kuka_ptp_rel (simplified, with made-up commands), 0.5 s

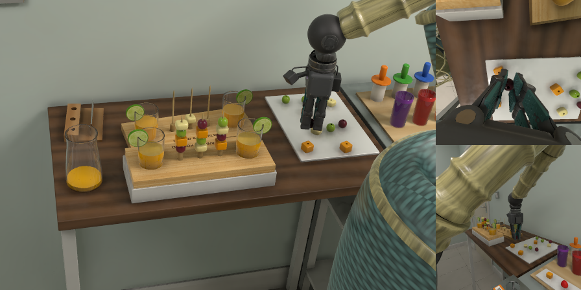R joints 150 42 27 127 -61 -58 4, 573 -243 82, -1 0 -100, 75 -66 0, 15. Torso joints 539. Base. Camera -300 770 955, 62 -51 -59, -60 -80 7

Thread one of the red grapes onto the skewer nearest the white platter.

PTP_REL {A1 -6.29, A2 -7.26, A3 9.84, A4 -11.31, A5 6.45, A6 -4.31, A7 -10.79}
GRIP(9.0)
SET_torso({t1 1.0})
